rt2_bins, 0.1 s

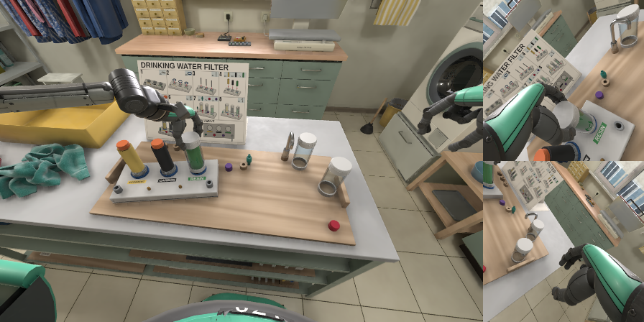R 459 -376 1131, 2 1 -100, 86 50 2, 44, tips 15 17 124, 24 76 125, 7 76 126, -10 40 66, -21 39 60. L 496 216 1030, 0 0 -100, -95 31 0, 50, tips 15 -14 124, 24 -79 125, 6 -80 125, -10 -43 56, -22 -42 51. Base. Head 7 45. Camera 100 11 1391, 67 9 -74, 12 -99 0

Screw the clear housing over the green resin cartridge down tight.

0 128 128 128 128 128 128 136 128 128 128 128 128 128 128 128 128 128 128 128 128 128 128 128 128 128 128 127 99 161 128 128 128 128 128 128 128 128 128 128 128 128 128 128 128 128 128 128 128 128
